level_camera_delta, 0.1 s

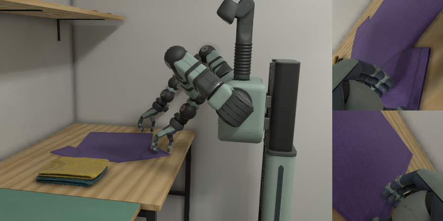R -90 461 1764, -2 100 0, -100 -2 3, 34, tips 12 16 105, 18 62 105, 4 63 105, -10 63 102. L -5 470 1467, -3 100 1, 100 3 -7, 34, tips 13 -16 104, 17 -63 105, 4 -63 105, -10 -63 102. Base. Camera 497, 0 20 98, 100 -2 0

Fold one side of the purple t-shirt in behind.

R500503503499500500500t500500500i500500500m500500500r500500500 L499500503500500500501t500500500i500500500m500500500r500500500 B500500500
